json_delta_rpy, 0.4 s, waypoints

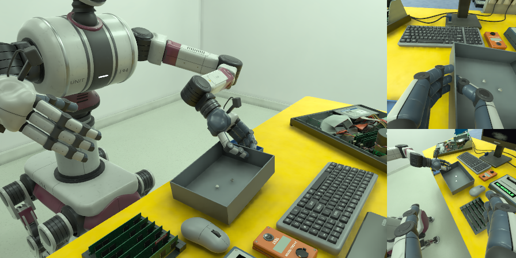R 581 -280 260, 24 79 -56, 91 -38 -15, 126, tips 0 -75 145, 23 74 147, 0 74 147, -23 74 147. L 707 133 73, 80 -4 -59, -6 -100 -2, 0, tips 0 9 143, 23 -4 144, 0 -5 145, -23 -7 146. Camera 1079 -550 480, -58 71 -40, 77 64 0

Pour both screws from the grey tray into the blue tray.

{"right": {"position": {"x": -0.2, "y": -0.1, "z": -0.2}}, "left": {"position": {"x": 0.6, "y": 6.1, "z": 61.3}, "rotation": {"roll": 4.3, "pitch": 1.4, "yaw": -5.3}, "thumb": {"thumb_x": 0.0, "thumb_y": -24.3, "thumb_z": -14.8}, "index": {"index_x": 0.0, "index_y": 10.9, "index_z": -5.4}, "middle": {"middle_x": 0.0, "middle_y": 12.5, "middle_z": -6.1}, "ring": {"ring_x": 0.0, "ring_y": 17.0, "ring_z": -8.0}}}
